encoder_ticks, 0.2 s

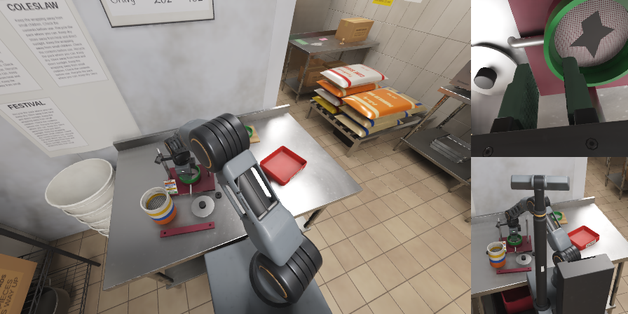R joints -24 40 92 1 47 -57, 520 204 111, 0 1 -100, 99 -16 0, 26. Torso joints 581. Base. Head -18 48. Camera 15 142 747, 63 -21 -75, -31 -95 0
1777,2508,3095,2054,2586,1395,26,581,0,0,2048,1842,2598

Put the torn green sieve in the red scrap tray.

1777,2517,3095,2054,2578,1394,26,581,0,0,2048,1842,2598
